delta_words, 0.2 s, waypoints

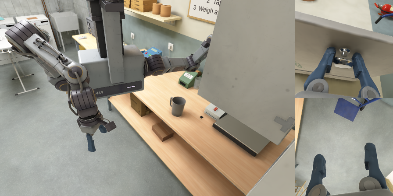R -166 488 389, 9 99 -5, -24 -2 -97, 72. L 301 286 631, -43 1 -90, 2 100 0, 30. Base. Camera 1820, 1 61 79, 100 -2 0

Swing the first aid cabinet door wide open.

R away 1 tipaway 0 L right 35 away 22 cw 1 tipleft 1 close 30 B500500500
